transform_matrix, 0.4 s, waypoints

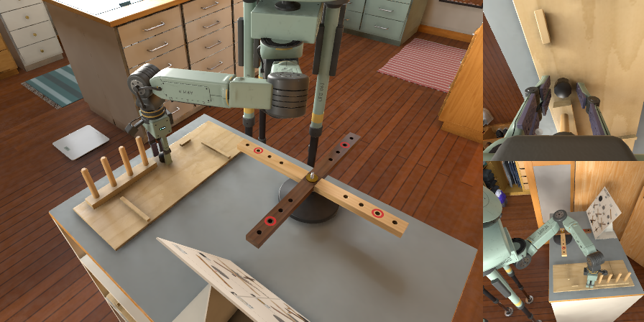R 564 -288 32, 0 0 -100, 59 81 0, 46. Base. Camera 1224 161 685, -71 -22 -67, -27 96 -2
matrix: -0.808 0.590 0.001 0.564 0.590 0.808 0.000 -0.288 -0.001 0.001 -1.000 0.032; gripper: 0.046
base: 0.000 0.000 0.000

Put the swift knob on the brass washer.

matrix: -0.807 0.590 0.001 0.564 0.590 0.807 0.000 -0.288 -0.001 0.001 -1.000 0.032; gripper: 0.022
